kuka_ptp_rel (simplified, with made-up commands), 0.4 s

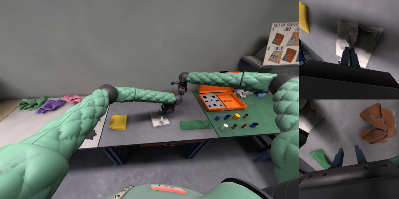R joints 84 52 -105 95 84 -71 -30, 806 -347 942, 0 0 -100, 97 -26 0, 35. L joints 73 -1 -106 78 75 -103 89, 675 -164 856, -5 51 -86, 8 -85 -52, 5. Torso joints 819. Base. Head -5 44. Camera 149 -14 1581, 71 -6 -70, -9 -100 0

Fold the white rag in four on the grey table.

R: PTP_REL {A1 0.01, A2 -0.05, A3 -0.01, A4 0.00, A5 -0.02, A6 -0.03, A7 0.05}
L: PTP_REL {A1 -0.49, A2 -4.01, A3 -2.46, A4 -5.77, A5 1.18, A6 -0.27, A7 -1.27}
L: GRIP(4.0)
